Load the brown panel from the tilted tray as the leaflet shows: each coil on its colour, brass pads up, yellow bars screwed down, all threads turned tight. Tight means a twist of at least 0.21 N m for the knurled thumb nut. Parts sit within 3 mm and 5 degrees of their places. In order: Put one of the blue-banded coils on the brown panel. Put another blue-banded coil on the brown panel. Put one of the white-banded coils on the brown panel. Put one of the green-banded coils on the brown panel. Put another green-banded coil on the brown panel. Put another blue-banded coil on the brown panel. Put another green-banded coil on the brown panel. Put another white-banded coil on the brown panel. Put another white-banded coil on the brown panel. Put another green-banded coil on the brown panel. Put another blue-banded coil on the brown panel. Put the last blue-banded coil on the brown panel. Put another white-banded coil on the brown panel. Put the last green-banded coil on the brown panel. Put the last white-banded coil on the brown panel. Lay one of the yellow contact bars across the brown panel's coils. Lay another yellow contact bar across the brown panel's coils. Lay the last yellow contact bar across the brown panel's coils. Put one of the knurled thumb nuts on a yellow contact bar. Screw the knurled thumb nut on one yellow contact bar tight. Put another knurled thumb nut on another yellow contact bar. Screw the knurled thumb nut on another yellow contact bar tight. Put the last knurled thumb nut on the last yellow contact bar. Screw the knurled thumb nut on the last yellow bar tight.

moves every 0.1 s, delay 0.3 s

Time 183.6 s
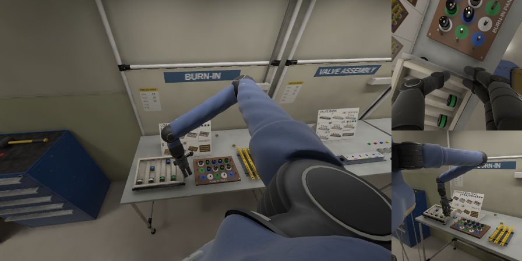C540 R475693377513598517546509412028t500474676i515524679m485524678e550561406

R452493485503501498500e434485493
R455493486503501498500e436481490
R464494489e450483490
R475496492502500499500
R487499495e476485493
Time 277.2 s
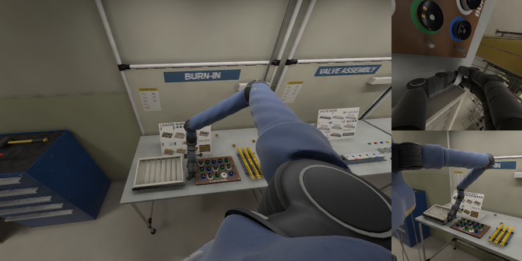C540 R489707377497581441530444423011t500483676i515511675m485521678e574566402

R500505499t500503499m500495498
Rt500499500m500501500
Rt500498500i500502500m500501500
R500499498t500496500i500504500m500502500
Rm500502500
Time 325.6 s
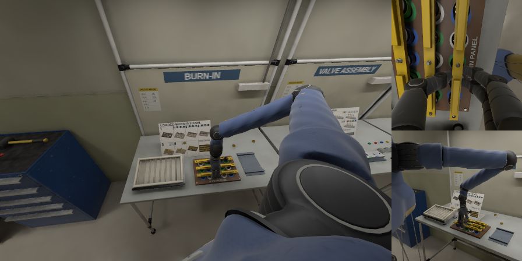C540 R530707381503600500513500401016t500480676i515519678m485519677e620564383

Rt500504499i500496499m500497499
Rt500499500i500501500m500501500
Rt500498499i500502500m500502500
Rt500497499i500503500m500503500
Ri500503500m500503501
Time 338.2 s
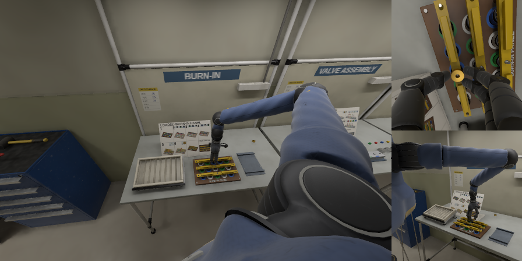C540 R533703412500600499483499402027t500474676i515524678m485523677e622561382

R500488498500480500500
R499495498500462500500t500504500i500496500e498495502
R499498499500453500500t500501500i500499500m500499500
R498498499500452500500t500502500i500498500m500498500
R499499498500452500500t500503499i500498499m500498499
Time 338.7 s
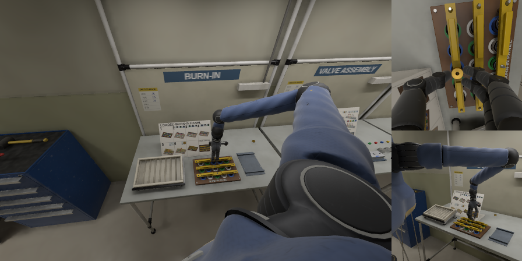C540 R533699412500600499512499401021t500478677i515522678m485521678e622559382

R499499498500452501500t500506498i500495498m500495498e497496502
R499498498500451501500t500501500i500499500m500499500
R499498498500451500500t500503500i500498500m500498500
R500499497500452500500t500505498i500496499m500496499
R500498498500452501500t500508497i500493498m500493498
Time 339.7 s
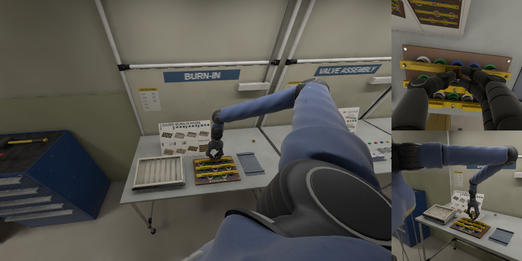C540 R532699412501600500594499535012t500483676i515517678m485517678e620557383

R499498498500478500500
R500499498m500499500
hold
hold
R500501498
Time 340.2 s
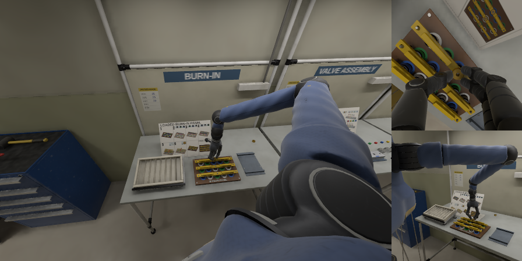C540 R533699412500600500560500580015t500481676i515518678m485519678e621556383

R501504498500503500500
R501503498500520500500
R500502498501538500500
R500502499500546499500e499503501
R500501499500548499500
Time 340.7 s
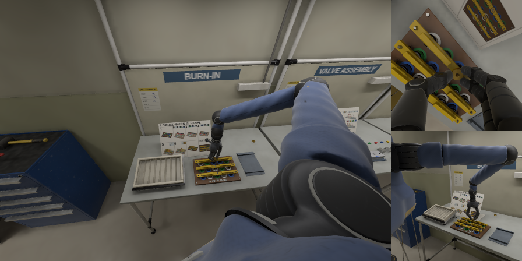C540 R533700412500600500570500572015t500481676i515518678m485518678e621557383

R500501499500549499500
R501501498500549500500e501504499
R501501499501549500500t500500501i500499500
R500501499501548499500
R500501498500548499500
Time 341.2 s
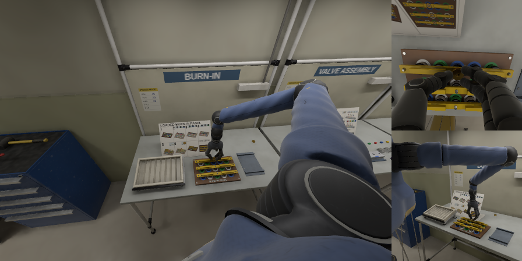C540 R533701412500600499600500492016t500480676i515518678m485519678e621558383

R501501498500549499500e500503500
R501501498500549499500
R501501498500548500500
R501501498500548500500m500499500
R501501498500549499500i500499499e501501500
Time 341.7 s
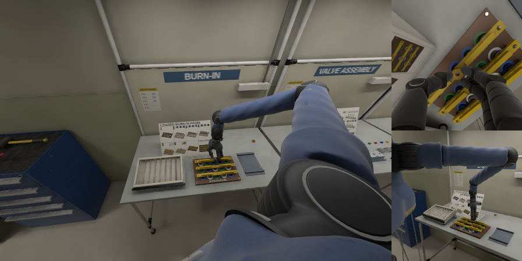C540 R533701412500600500556500417016t500480677i515518678m485519678e622560382

R501501498500549499500m500499500
R501501498500548499500
R501501497499548500500i500499500
R501501497499549500500e501503499
R501501497500549500500t500501500i500499500
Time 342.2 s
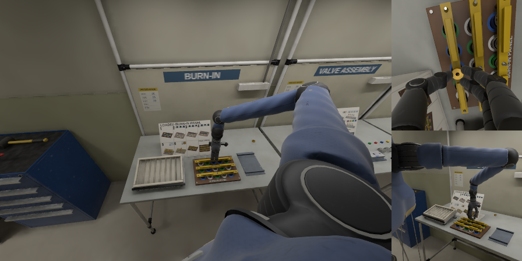C540 R533700413500600500471500404016t500480677i515518678m485518678e623561382

R501501497500548499500
R501501497500548499500t500501499
R500501497500548500500m500501500e499503500
R500501497500549500500
R500501497500549500500
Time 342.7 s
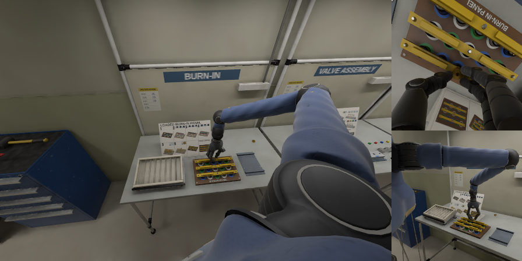C540 R533700412500600500407500462015t500480677i515518678m485518678e624563381

R500501497500548500500
R499501497500548500500e500501500
R499501497500549500500m500499500
R499501497500549500500
R499501498500548500500t500503499i500498499m500497499
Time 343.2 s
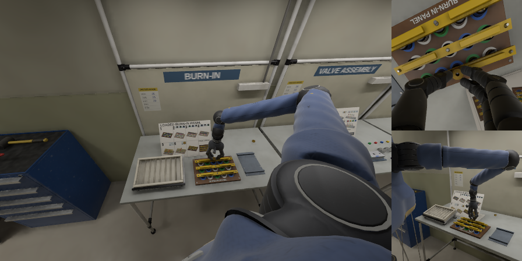C540 R533701412500600500413499549016t500480676i515518678m485519678e624563380

R499500498500548500500t500504499i500497499m500496499
R499501498500548500500e498502501
R499501498500547499500
R499500499500533499500m500498499
R499501499501514500500
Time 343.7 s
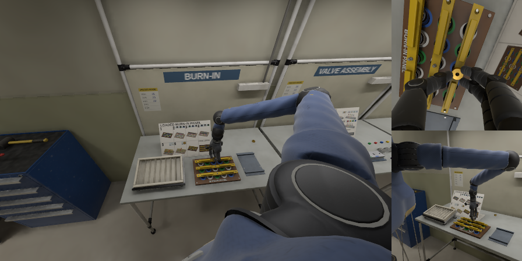C540 R533701412500600500483500599014t500480676i515518677m485517678e625565380

hold
hold
R499497499500500500500t500503499m500499500
R499494499500497500500t500501500i500499500
R500495499500480500500t500499500i500501500m500501500
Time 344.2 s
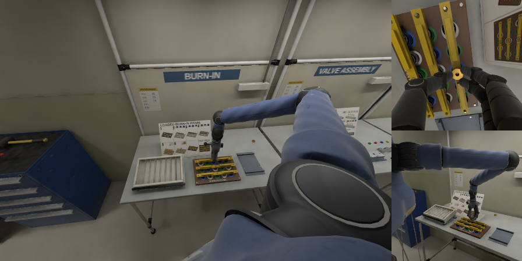C540 R533701412500600501512499599014t500480676i515517677m485516677e625565380

R500497498500463500500
R500498497500454500500i500503500m500503500e499497501
R500498498500453500500m500503500
R500498499500453501500t500499501i500502501
R501499499500453501500e500497500
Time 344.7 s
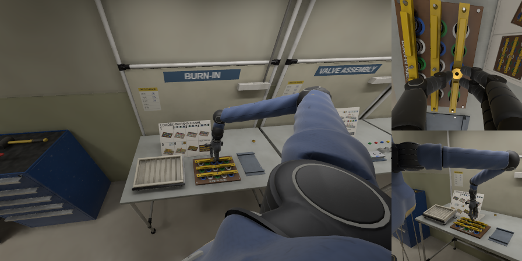C540 R533700411500600500467500594016t500480676i515518677m485517677e625564380

R500499499500452500500
R499498499500452500500
R500499499500453500500
R500498499500453501500
R499498499500453501500e499497501
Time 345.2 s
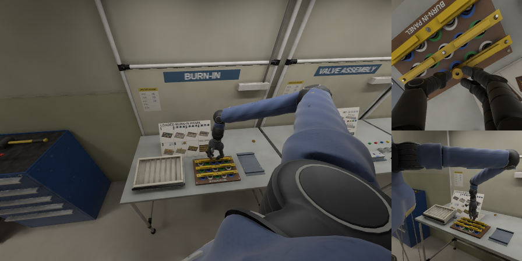C540 R533700412500600500406500533019t500479677i515520678m485519678e625563380

R499498499500453500500
R499498500500452500500
R500499499500452500500
R500499499500453501500e499497501
R499498499500453501500
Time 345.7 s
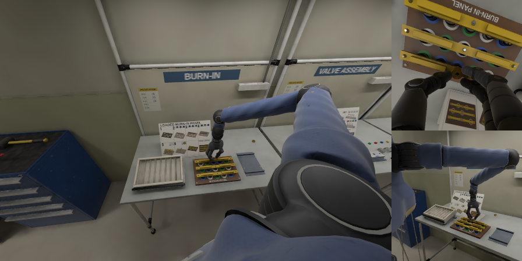C540 R533700412500600499415499448019t500479677i515520678m485519678e624562381

R499498499501453500500
R499498498501453500500
R499498498500452500500e498497502
R499498499500452501500
R499499499500453501500
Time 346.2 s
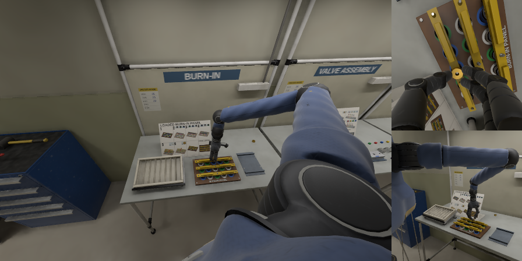C540 R533700412500600500486500401019t500479677i515520678m485519678e623561381

R500499498500453500500e498496502
R499498498500453500500t500501500i500499500m500501501
R499498498500453500500t500504499i500497499m500499500
R499499497500453500500t500502500i500498500
R499499498500452501500m500498500e499497501
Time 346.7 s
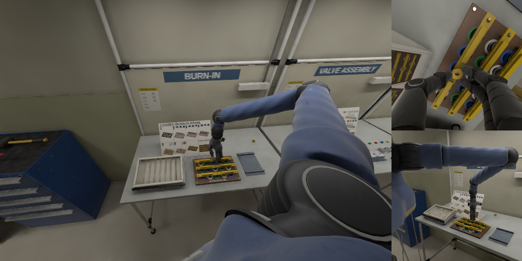C540 R533699412500600500569499427019t500479677i515520678m485520678e622559382

R500498498500452501500
R500498498500453500500
R500498497500453500500
R499498498500452501500e498497501
R500498498500453501500
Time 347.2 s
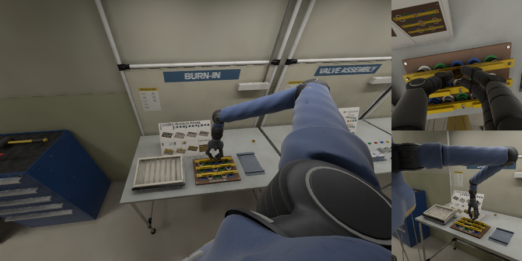C540 R533699412501600500600499507015t500481677i515518678m485518678e621558383

R500499498500454500500
R500499498500469500500
R500498499500487500500
R500498499
hold
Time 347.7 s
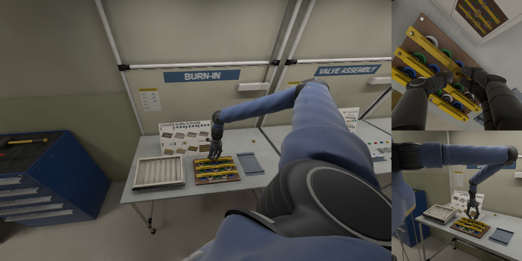C540 R533700411501600500564500576015t500481677i515518678m485518678e621557383

hold
R500501499
R500504499500502500500
R500503499500516500500e499502501
R500502499501535500500
R500502499501546500500t500499500e500502500
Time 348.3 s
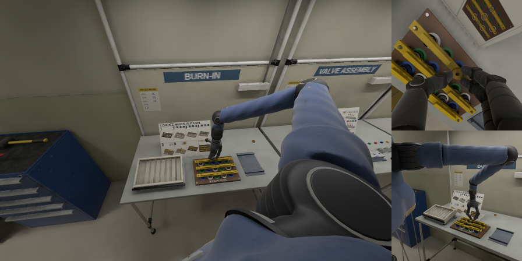C540 R533701412501600500563500577015t500481677i515518678m485518678e621557383

R500501499500548499500
R500501499500548499500
R500501499500549499500
R501501499500549499500
R501501499500548499500e500504500
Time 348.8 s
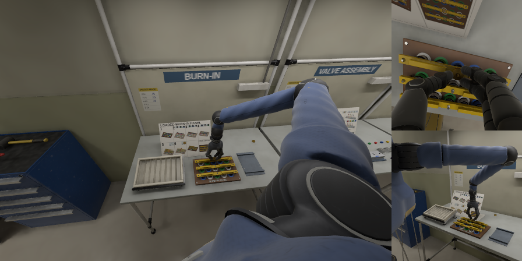C540 R533701412500600500599500511015t500480676i515518678m485518678e621558383

R501500498501548499500m500499500
R501501498501549499500
R501501498500549500500e501503499
R501501498500548500500
R501501498500548499500m500498500
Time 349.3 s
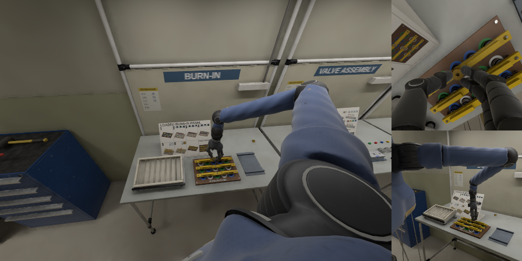C540 R533701412500600500571500429016t500480676i515518678m485519678e622560382

R501501498500549499500t500501501
R500501498500549500500e501503499
R501501498500549500500
R500501498500548500500t500502500
R500501498500548499500m500499499
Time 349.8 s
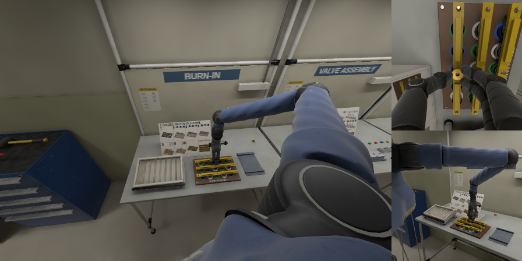C540 R533701413500600500489500401016t500479677i515518678m485518678e623561382

R500501497500549499500e500503500
R500501497500549500500
R500501498500548500500t500502499i500501500
R500501498500548500500e501503499
R499501497500549500500
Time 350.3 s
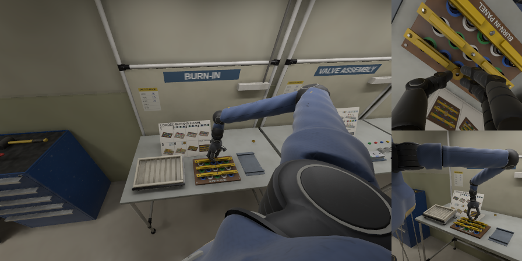C540 R533701412500600500416500446016t500480677i515518678m485518678e624562381

R499501498500549500500t500502499
R499501498500548500500e502502499
R499500498500548500500t500503499
R499500498500549500500t500503500
R499501498500549500500i500499500m500498500e502501499
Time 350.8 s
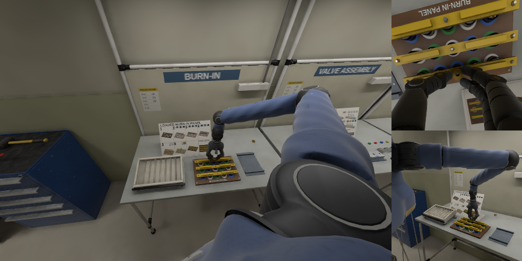C540 R533701412500600500405500532016t500480676i515518678m485518678e624564380

R499500498500548500500t500505498i500497499m500497499
R498500499501548500500
R498501499501549500500t500504498i500497499
R499500499500548500500
R499500499500536500500e498501501
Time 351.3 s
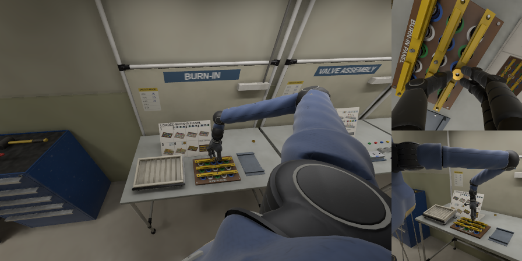C540 R533701412500600500465500594015t500480676i515518678m485518678e625565380

R499500499501517500500
hold
hold
R500500499500500500500
R500497499t500502500i500499500m500499500
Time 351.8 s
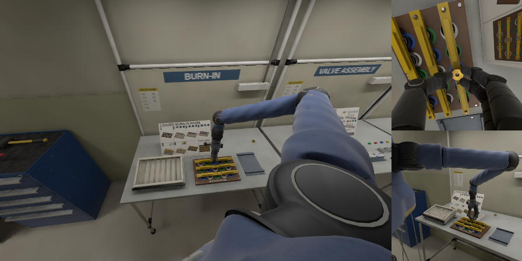C540 R533701412500600501515499599015t500480676i515517677m485517678e625565380

R499494499500497500500t500499500i500501500m500501500
R500494499500481500500
R500496498500463500500t500499500i500501500m500501500
R500498498500454500500i500502500m500502500
R500499498500452500500e500496501
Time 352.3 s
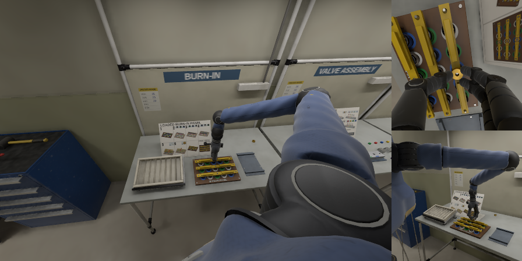C540 R533700412500600500503500600016t500480676i515518677m485518678e625565380

R500499499500452501500
R500498499500452501500t500499501
R501498499500453500500
R500498499500453500500e499498501
R500499499500452500500i500500501
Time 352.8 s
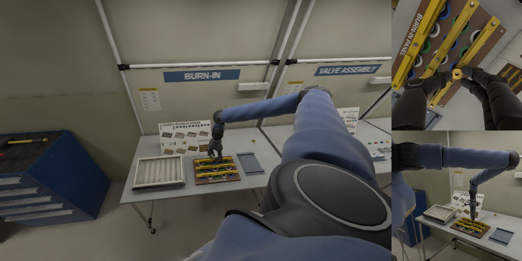C540 R533700412499600500425499566018t500479676i515520677m485520678e625564380

R499499499500452500500
R499499499500452501500e499498501
R500498499500452501500
R500498499500453500500
R500498499500453500500
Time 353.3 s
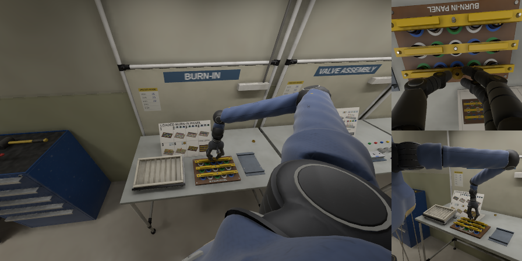C540 R533700412499600499402499483019t500478677i515520678m485520678e625563380

R499498499500452500500e498497502
R499498499500452501500
R499498499500453501500
R500499499501453500500e498496502
R500499499501452500500
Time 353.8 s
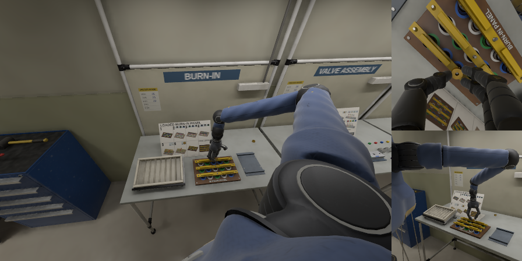C540 R533700412500600499452499412019t500478677i515520678m485520678e624562381

R499498499500452500500
R499498498500453500500
R499498498500453501500
R500499498500452501500t500501500i500499500e499496501
R500499498500452500500t500504499i500497499m500498500
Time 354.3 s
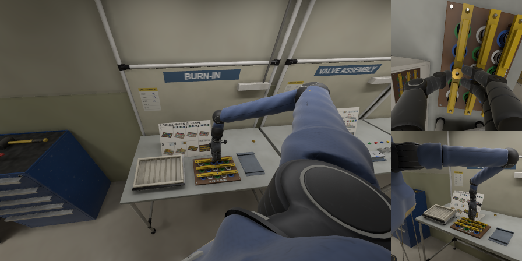C540 R533700412500600499538499407019t500478677i515520678m485520678e623560382

R498498498500453500500t500502500i500498500
R499498498500453500500t500501500i500499500
R499498498500452501500e501496500
R500498498500452501500
R500498498500452500500
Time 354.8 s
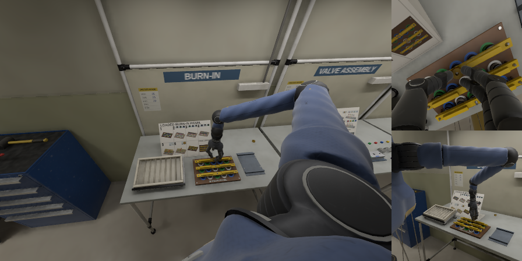C540 R533700412501600500596499471015t500481677i515518678m485518678e622559382

R500499497500453500500
R500499498500453501500e500498500
R500499498500454501500
R500498498500468500500
R500498498500487500500
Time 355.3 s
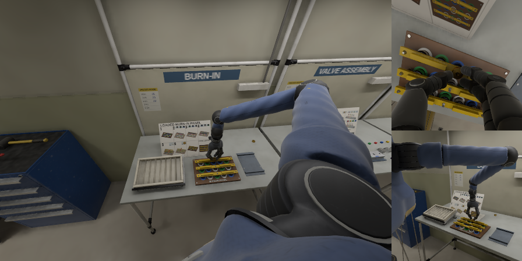C540 R533700412500600500582500557015t500481677i515518678m485518678e621558383

hold
hold
R500502498
R499505498500503500500
R499503499500520500500
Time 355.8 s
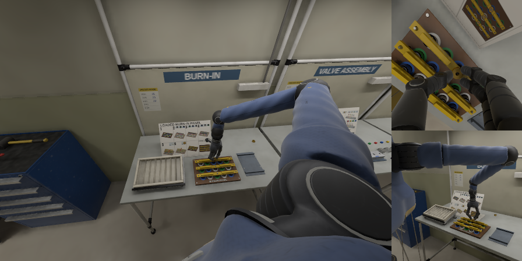C540 R533700412500600500563500578015t500481677i515518678m485518678e622557382

R499501499500538499500e498501502
R500501499500547499500
R500501499501548499500m500500501
R500501499501548500500
R500501499500549500500e500502500
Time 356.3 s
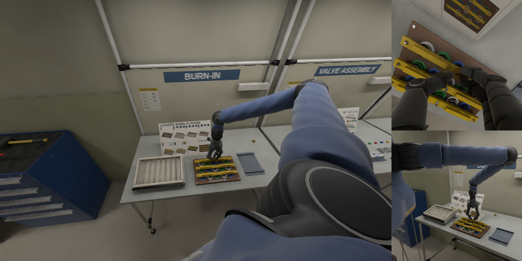C540 R533700412500600500591500542016t500480677i515518678m485519678e621558383

R501501498500549500500m500499500
R500501498500548499500i500501500
R500501498500548499500m500498500
R500501498500549500500
R501500498500549500500t500502500e501502499
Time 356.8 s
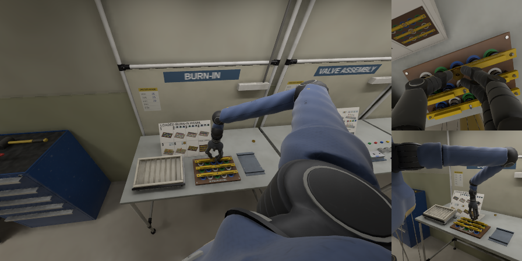C540 R533701412500600500590500455016t500480677i515518678m485519679e621560383

R501500498500549500500
R500501498500548499500t500502499m500498499
R501501498500548499500t500502499
R501501498500549500500i500500501
R501500498500549500500t500503499e501502499
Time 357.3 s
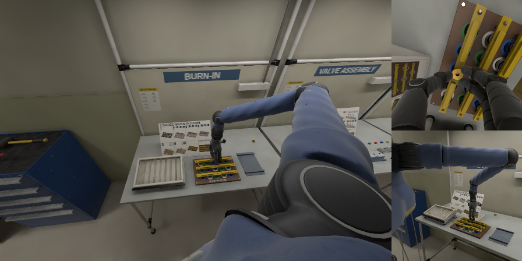C540 R533701412500600500521500402017t500479677i515518678m485518679e622561382

R501500498500549499500
R501500498500548499500t500504499
R501500497500548500500
R500500497500549500500e501502499
R500501497500549500500
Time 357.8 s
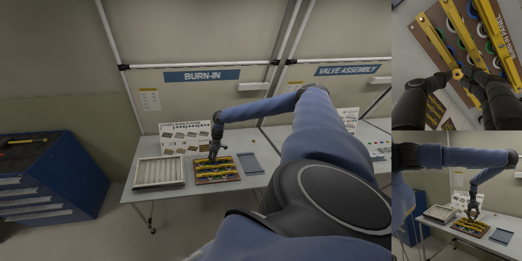C540 R533701412500600500437500422016t500479677i515519678m485517678e623563381

R500500497500548500500i500499500
R500500497500548500500t500505499m500500499
R499500497500549500500e500501500
R499500497500549500500i500499499
R498500497500548500500
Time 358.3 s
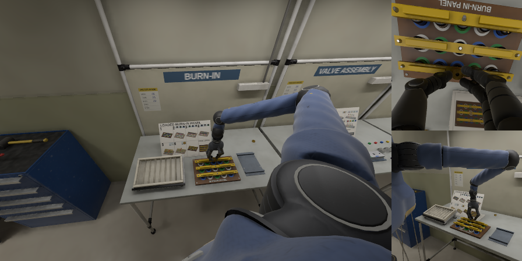C540 R533701412499600500400499500016t500479677i515519679m485517678e624564380

R499501497500548500500t500505499m500500501
R498500498500549500500t500505499m500500501
R498500498500549500500i500498500m500500501e498502501
R498500498500548500500
R497500499500548500500i500497500
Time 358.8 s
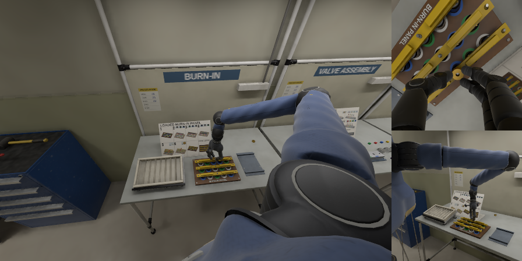C540 R533702412500600500438500578016t500480677i515519678m485518678e625565380

R498501499500547500500i500497499
R498500499501533500500i500496499
hold
R499500500500503500500
Rt500504498
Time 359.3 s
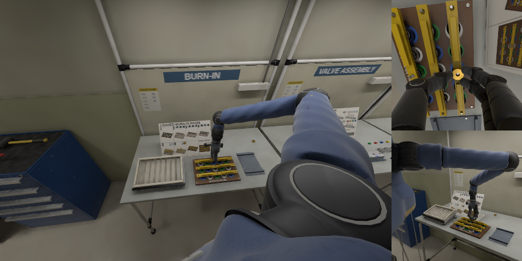C540 R533701412500600500513500599016t500481677i515519678m485518678e625566380

hold
Rt500502498i500498499m500502500
R499498499
R499494499501499500500
R499494499501484500500t500502499m500502500e501495500
R500496499500465500500t500500501i500500499m500501500
